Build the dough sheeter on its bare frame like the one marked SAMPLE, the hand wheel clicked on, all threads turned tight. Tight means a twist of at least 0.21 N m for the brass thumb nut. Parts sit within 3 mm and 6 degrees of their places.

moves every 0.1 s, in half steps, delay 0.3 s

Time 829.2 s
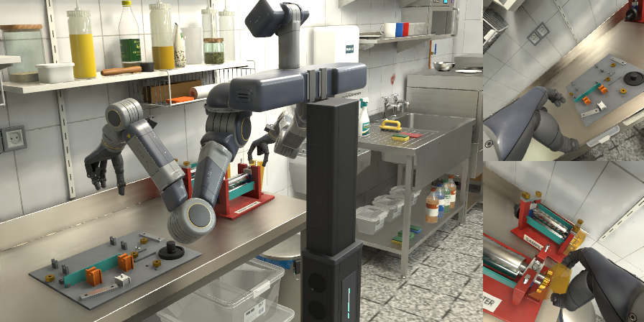C516 R514657807485598490421495561053t516513624i524580626m507581625r490542556l478541551e541619723 L408608574501600500574499433078t515500624i523407626m506407625r490460566l478461560e465617531

R499504497499502502500
R499508497497504501500
R504510498
R505508499
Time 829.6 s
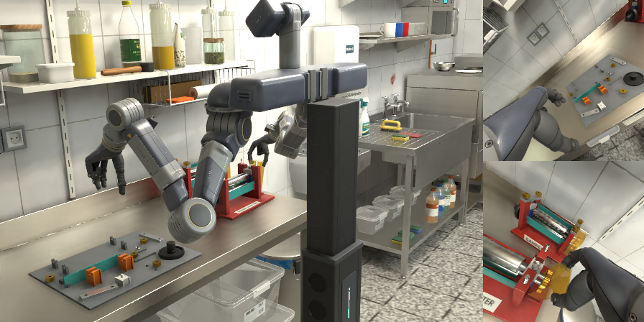C516 R514658807485598489421495561053t516513624i524580626m507581625r490542556l478541551e541619723 L408608575501600500574499433078t515500624i523407626m506407625r490460566l478461560e465617531

R506506497
R505504499499500497500
R502504501498500496500
R497504505497498494500
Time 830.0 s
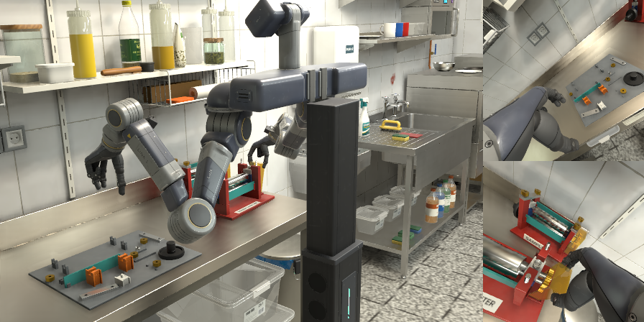C516 R515660807485598488422495562053t516513624i524580626m507581625r490542556l478541551e541619723 L408608574501600500574499433078t515500624i523407626m506407625r490460566l478461560e465617531

R498502508500498493500
R500500504502500492500
R498498496506500494500
R494496490507500495500
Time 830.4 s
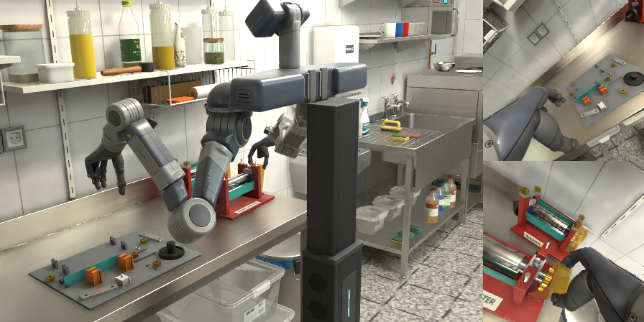C516 R515661807487598487422498562053t516513624i524580626m507581625r490542556l478541551e542618724 L408608574501600500575499433078t515500624i523407626m506407625r490460566l478461560e465617531

R494498487508500493500
R494498487508500493500
R494498487507500495500
R494500490507500495500
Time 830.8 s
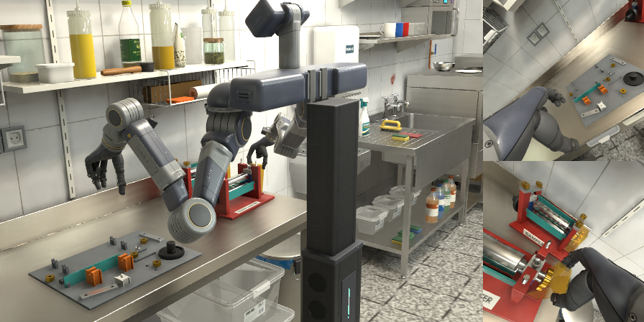C516 R514661807492599490421500562053t516513624i524580626m507581625r490542556l478541551e540619723 L408608574501600500574499433078t515500624i523407626m506407625r490460566l478461560e465617531

R493500489506500494500
R493502489505500496500
R493502492504500498500
R495502493504500498500
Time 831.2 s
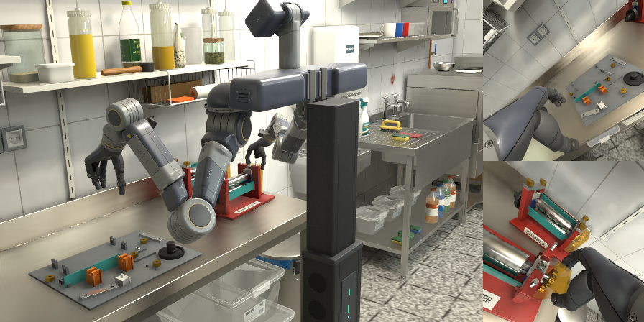C516 R512661805497600496421500562053t516513624i524580626m507581625r490542556l478541551e538623718 L408608574501600500574499433078t515500624i523407626m506407625r490460566l478461560e465617531

hold
hold
hold
R503502499t500513499i500494499m499494499r500501500
